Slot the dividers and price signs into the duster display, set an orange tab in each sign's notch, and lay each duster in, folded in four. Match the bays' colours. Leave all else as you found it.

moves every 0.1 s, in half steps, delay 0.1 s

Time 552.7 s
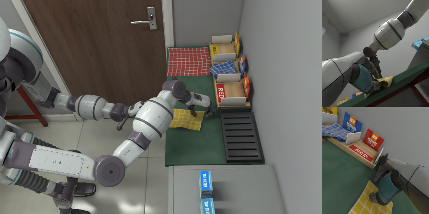C551 R529774459504600500600496499040t522528653i530588655m506588654e430734367 L476777463594523476478597505009t522457653i530428655m506427654e312784512

L500504500t499495500i500505500m500505500
Lt500495500i500505500m500505500
Lt500495500i500506500m500505500
Lt500493499i500507499m500505500
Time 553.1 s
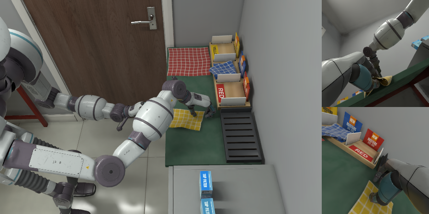C551 R529774459504600500600496499040t521528653i530588655m506588654e430734367 L476778463594523476478597505001t521454654i530433655m506432655e312784512

Lt500497499m500506500
Rt498497500 Lt500494498m500502499
Lt501484495i499510496m500504497
Lt502475492i499515494m501506496
Lt503469489i498520492m501509495
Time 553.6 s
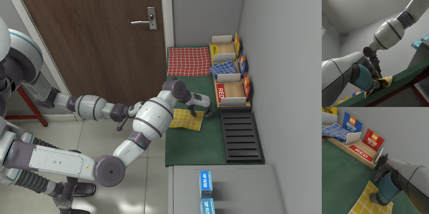C551 R529774459504600500600496499040t521527653i530588655m506588654e430734367 L476778463594523476478597505000t521455654i530435656m506434655e312784512

R500500500t499498500
R500494500
R501484498499498502500
R501470496499494504500t500501500
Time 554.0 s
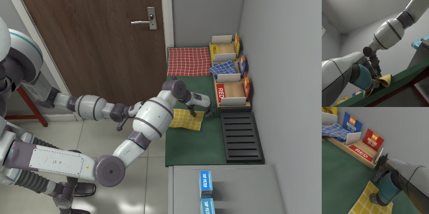C551 R529773459504600500600496499042t520526653i530588655m506588654e430734367 L476778463594523476478597505000t519454654i525435655m506435654e312784512

R497456490499492504500t501502500
R491450481499490504500
R486448471499484504500
R481452457500480503500e502486438
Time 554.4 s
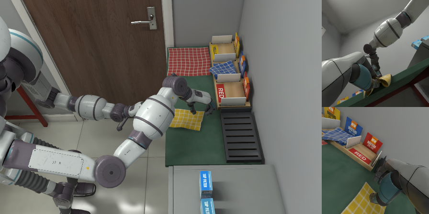C551 R528765457502600499600499505041t521527653i530588655m506588654e432731365 L476778463594523476478597505000t519454654i525435655m506435654e312784512

R477456447500478503500 L501500498
R471460440500476503500
R470462439502474501500
R471464438502474501500
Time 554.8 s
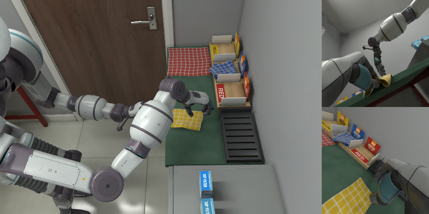C551 R523755447501600499598500521040t521528653i530588655m506588654e432729350 L477778463594523476478597505000t519454654i525435655m506435654e313784512

R471464438500474503500
R471466438500474503500
R468470438500476503500e483484427
R465474439500476503500
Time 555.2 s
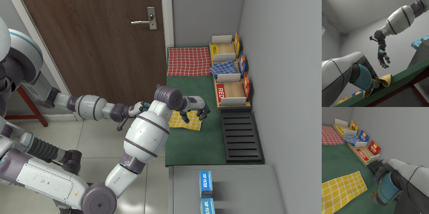C551 R517747433501600500592499540040t521528653i530588655m506588654e428728334 L477778463594523476478597505000t519454654i525435655m506435654e313784512

R464474437499478502500
R460480435500478503500
R459484437500480503500
R460486435500480503500
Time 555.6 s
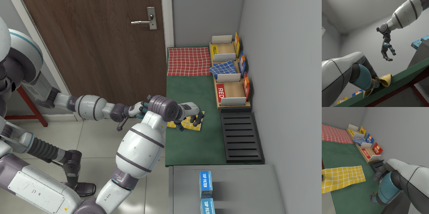C551 R509742420501600500584500554040t521528653i530588655m506588654e423726319 L477778463594523476478597505000t519454654i525435655m506435654e313784512

R459484437500480503500
R457484436500480503500
R457484436499480502500
R459484437499482502500
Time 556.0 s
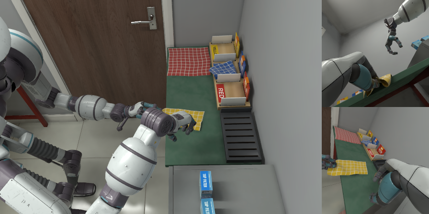C551 R500738406501600500575500566040t521528653i530588655m506588654e415725305 L477778463594523476478597505000t519454654i525435655m506435654e313784512

R459484437500482503500
R459486437500480503500e458480441
R459484437500480503500
R461486441500482503500
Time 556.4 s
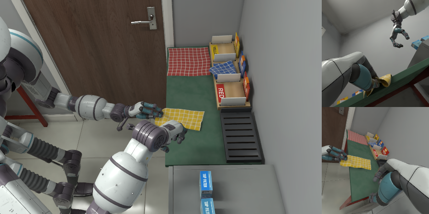C551 R491735393501600499565500576040t521528653i530588655m506588654e406722293 L477778463594523476478597505000t519454654i525435655m506435654e313784512

R467488447500484503500
R473492459500486503500
R482494470499490502500
R490496483
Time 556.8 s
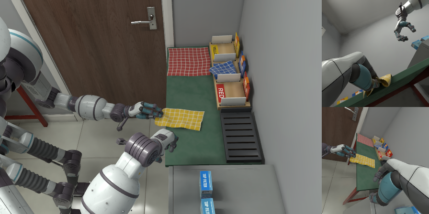C551 R484732381501600500555500584040t521528653i530588655m506588654e398719283 L477778463594523476478597505000t519454654i525435655m506435654e313784512

hold
hold
hold
hold
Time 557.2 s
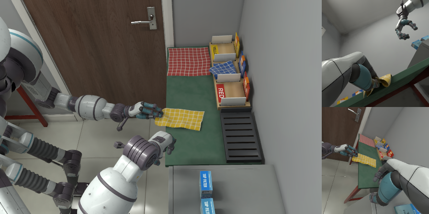C551 R482731379500600499553500585040t521528653i530588655m506588654e397718282 L477778463594523476478597505000t519454654i525435655m506435654e313784512

hold
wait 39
L499490502502500501500
L498480503502498504500
L497466505503498507500
